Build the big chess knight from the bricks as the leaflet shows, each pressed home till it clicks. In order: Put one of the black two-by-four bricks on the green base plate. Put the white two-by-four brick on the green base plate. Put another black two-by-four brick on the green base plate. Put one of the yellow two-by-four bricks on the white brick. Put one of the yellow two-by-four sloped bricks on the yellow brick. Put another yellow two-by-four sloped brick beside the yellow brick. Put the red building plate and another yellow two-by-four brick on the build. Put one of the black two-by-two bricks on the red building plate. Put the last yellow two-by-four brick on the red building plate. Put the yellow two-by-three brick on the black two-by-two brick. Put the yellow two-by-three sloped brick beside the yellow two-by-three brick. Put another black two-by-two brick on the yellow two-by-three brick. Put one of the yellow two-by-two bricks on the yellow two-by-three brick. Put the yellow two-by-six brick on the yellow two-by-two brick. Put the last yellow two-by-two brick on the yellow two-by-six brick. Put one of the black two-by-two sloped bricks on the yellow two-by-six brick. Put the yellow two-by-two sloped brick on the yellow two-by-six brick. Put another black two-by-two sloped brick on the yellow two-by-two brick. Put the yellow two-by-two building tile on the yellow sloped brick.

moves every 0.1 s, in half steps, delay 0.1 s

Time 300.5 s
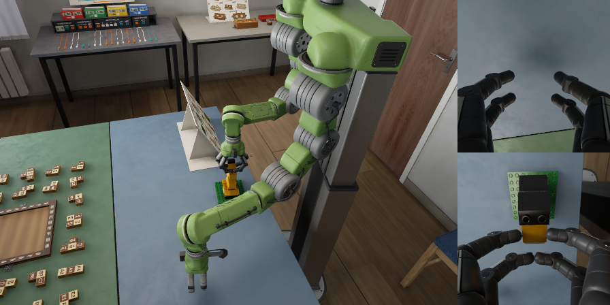C541 R508729487502600493599499516031t517477629i518524629m482508630r482492630e567676540 L480742378500600501505501400054t519535646i518465646m482465647r482535646e543678422

Rt501489504i500514511m500523501r500477501
Rt501490504i500512509r500479500
Rt501496502i500506505r500486500
R501490503i500500498m500506500
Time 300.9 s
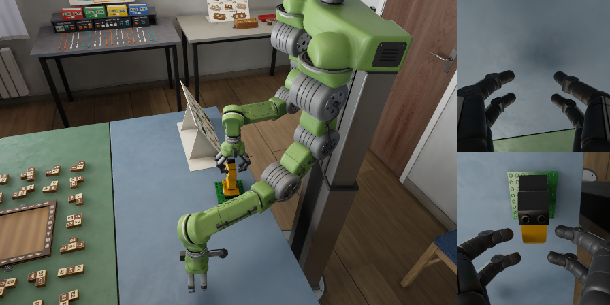C541 R508729487502600493599499516055t518466633i518537638m482530631r482470631e567676540 L480742378500600501505501400054t519535646i518465646m482465647r482535646e543678422

R501470503i500497495
R502444501t500501499i500496494
R502418501t500501499i500497495
R492406506500502500500
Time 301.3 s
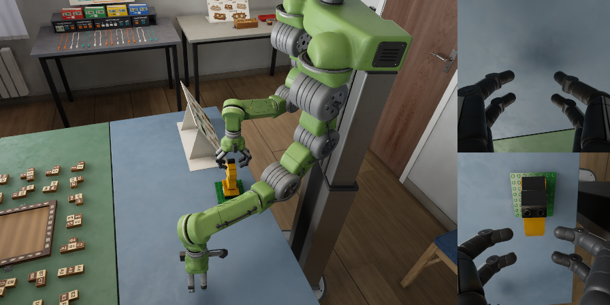C541 R508718487501600493599500516049t519468631i518532632m482532631r482468630e566673539 L480742378500600501505501400054t519535646i518465646m482465647r482535646e543678422

R468406514500508500500
R438422528501514498500
R408446541503522497500
R392468552503526497500
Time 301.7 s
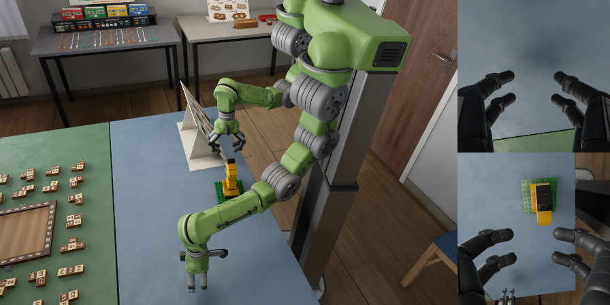C541 R496702493502600493600499507048t519468631i518532631m482532631r482468630e559664533 L480742378500600501505501400054t519535646i518465646m482465647r482535646e543678422

R387478559503530499500
R392482565502532501500
R396482571504534501500
R402484579504536501500
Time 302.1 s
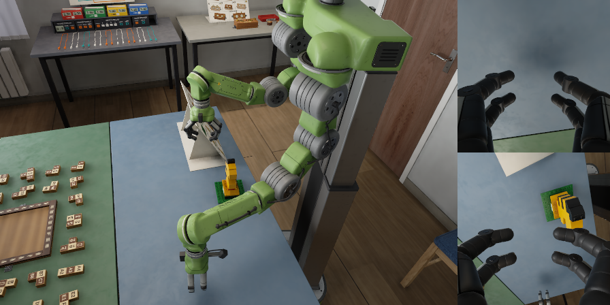C541 R473698506502600494599497484048t519468631i518532631m482532631r482468630e543660529 L480742378500600501505501400054t519535646i518465646m482465647r482535646e543678422

R408486585504540501500
R417490597504542501500
R429490605504544499500e440482522
R447492613504546499500e454478529
